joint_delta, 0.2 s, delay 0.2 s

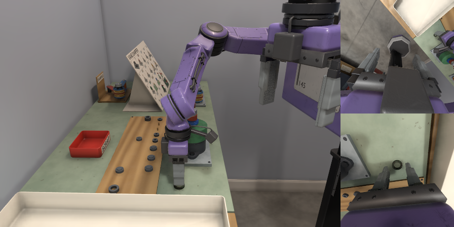R joints 99 5 63 75 -50 -81 99, 518 28 32, 0 0 -100, 20 98 0, 45. L joints 151 68 62 118 72 134 -159, 374 282 332, 0 0 -100, 38 -92 0, 94. Torso joints 777. Base. Camera 616 648 500, -11 -91 -41, -99 14 -3

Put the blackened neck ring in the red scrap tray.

R480494487489482523490500 B500500500
